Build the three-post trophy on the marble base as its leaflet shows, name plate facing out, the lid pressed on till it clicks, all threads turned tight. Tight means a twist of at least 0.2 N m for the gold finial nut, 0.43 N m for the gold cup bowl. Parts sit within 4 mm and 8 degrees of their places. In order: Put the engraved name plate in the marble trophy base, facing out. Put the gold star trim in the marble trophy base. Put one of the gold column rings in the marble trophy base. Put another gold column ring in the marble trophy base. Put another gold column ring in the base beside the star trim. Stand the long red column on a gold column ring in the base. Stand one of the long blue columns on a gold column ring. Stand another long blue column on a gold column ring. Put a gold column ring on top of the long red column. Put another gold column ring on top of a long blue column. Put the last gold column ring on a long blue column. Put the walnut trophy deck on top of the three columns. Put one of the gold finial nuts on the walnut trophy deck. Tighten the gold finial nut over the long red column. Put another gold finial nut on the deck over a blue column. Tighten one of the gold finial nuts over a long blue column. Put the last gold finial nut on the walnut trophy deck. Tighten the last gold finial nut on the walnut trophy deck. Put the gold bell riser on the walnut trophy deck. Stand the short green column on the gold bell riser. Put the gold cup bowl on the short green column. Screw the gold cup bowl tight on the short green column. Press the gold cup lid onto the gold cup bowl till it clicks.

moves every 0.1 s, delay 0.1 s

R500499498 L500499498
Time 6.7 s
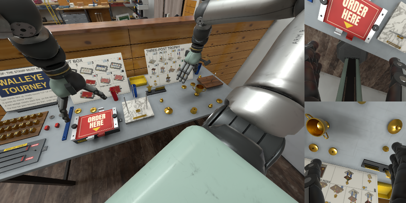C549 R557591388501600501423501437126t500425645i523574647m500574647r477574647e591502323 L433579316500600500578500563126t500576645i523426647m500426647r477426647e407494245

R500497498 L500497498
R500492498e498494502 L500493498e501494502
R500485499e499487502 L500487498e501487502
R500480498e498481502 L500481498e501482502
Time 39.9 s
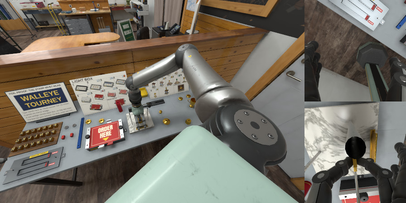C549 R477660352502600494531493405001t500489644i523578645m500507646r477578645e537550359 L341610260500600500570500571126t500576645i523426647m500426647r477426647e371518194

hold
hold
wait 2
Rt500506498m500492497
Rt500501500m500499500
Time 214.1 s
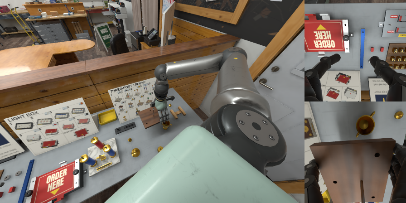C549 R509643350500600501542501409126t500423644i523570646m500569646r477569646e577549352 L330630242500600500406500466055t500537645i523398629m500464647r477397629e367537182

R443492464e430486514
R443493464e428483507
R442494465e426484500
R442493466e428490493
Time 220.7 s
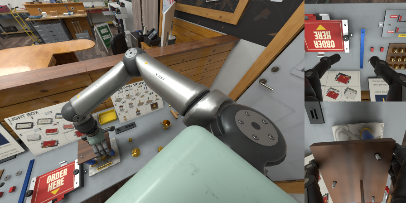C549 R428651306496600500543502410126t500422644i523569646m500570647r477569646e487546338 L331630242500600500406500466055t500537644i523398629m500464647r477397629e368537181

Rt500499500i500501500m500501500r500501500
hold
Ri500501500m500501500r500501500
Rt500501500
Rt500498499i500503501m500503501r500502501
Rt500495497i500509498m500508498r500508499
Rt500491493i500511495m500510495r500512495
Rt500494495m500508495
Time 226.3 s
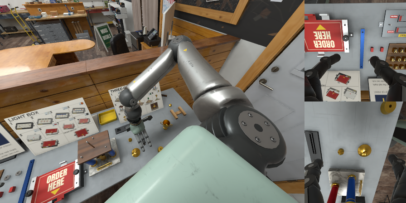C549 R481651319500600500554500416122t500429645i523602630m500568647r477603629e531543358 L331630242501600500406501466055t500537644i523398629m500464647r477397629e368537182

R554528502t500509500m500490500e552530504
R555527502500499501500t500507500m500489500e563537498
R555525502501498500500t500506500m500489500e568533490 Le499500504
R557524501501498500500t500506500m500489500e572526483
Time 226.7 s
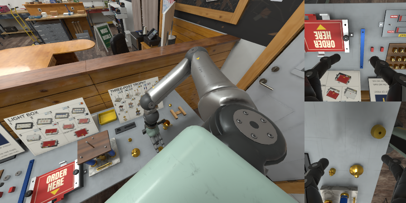C549 R502661319500600499555500416099t500440646i523602630m500556647r477603629e553554358 L331629242500600500406500466055t500537645i523398629m500464647r477397629e367537181

R557523501t500507499m500489500e572516475
R559523500500499500500t500508499m500489500e571510468
R556518501t500508499m500488500
R554516500t500508500m500495500
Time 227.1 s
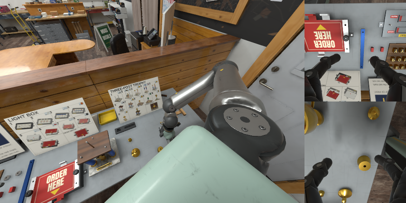C549 R527673320500600500556500417078t500447645i523602630m500543647r477603629e584563348 L331630242500600500406500466055t500537644i523398629m500464647r477397629e367537181

R543511500t500509500m500495500
R529506500t500509500m500497500
R514503500t500509500
Rt500501500m500499500
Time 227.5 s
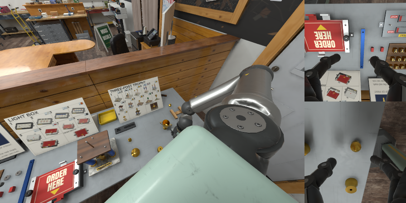C549 R545678320500600500557500418062t500456645i523602630m500536647r477603629e603560334 L330629242500600500406500466055t500537644i523398629m500464647r477397629e366537182

Rt500506500i500500499m500488498r500499501
R501499499t500501500i500501499m500499500r500500499
Rt500505500m500501500
R501501499t500501500m500500501
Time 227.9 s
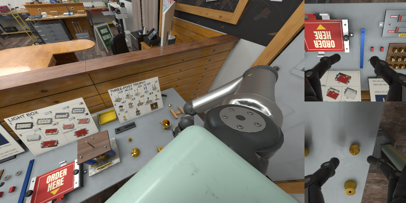C549 R546679320500600500557500418050t500461645i523600632m500529646r477602629e605559333 L330630242500600500406500466055t500537644i523398629m500464647r477397629e367537182

R501511499t500504500m500495500r500502498
R501522500t500505500m500495500
R501526500t500505500m500494500
R500523500t500505500m500495500e489512508
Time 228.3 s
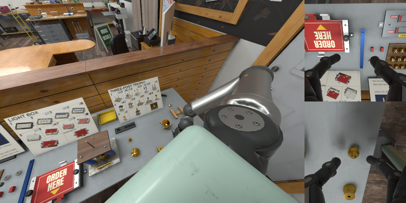C549 R546685321500600500557500418045t500465645i523601631m500528647r477599632e600563337 L330630242500600500406500466055t500537644i523398629m500464647r477397629e367537182

R501513499t500505500m500495500
Rt500505500m500495500
Rt500506500m500495500
Rt500506500m500495500
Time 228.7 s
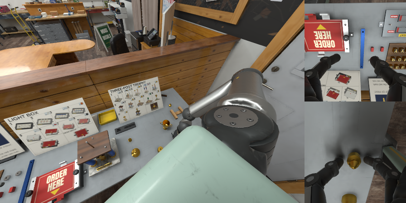C549 R547690320500600500557500418035t500470645i523601631m500522647r477599632e599565337 L330630242500600500406500466055t500537644i523398629m500464647r477397629e367537182

Rt500506500m500495500
Rt500506500m500495500
Rt500506500m500495500
Rt500501499m500498499
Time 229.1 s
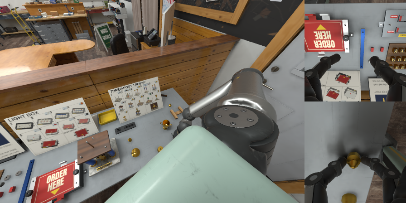C549 R547690320500600500557500418024t500476645i523601631m500517647r477599632e599565337 L330630242500600500406500466055t500537644i523398629m500464647r477397629e367537182

Rt500504498i500501499m500492497r500502498
Rt500508497i500498502m500486494r500499501
Rt500511496i500494505m500483493r500496504
Ri500493506r500494505
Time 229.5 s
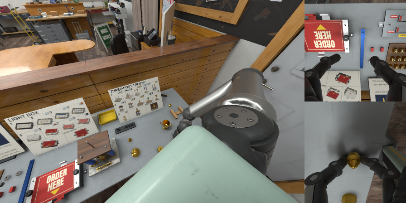C549 R546690320500600500557500418022t500476645i523599632m500516646r477598633e599565337 L330630242500600500406500466055t500537645i523398629m500464647r477397629e367537182

Rt500511497i500493506r500494505
Ri500494504r500494504
Ri500496503
Ri500496502
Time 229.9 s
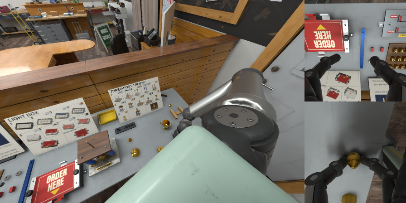C549 R546690320500600500557500418021t500477645i523591638m500516646r477591638e599565337 L330630242500600500406500466055t500537644i523398629m500464647r477397629e367537182

Ri500496503
hold
R500500499i500497502r500504498
Ri500501499
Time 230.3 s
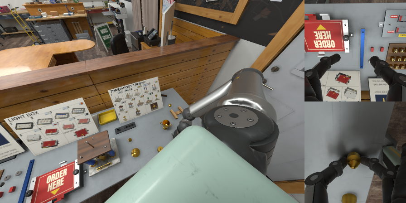C549 R546690320500600500557500418021t500477645i523587641m500516646r477585643e599565337 L330630242500600500406500466055t500537644i523398629m500464647r477397629e367537182

R500499499
R500499499i500501499
Ri500498501
Ri500496502r500499500
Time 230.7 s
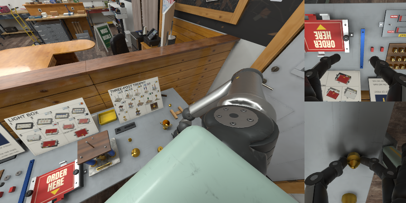C549 R546690320500600500557500418021t500477645i523587641m500516646r477588640e599565337 L330630242500600500406500466055t500537644i523398629m500464647r477397629e367537182

R501496499
R501488499i500496502r500498501
R493483500500497500500i500496502r500496502
R480482499500491500500r500495503
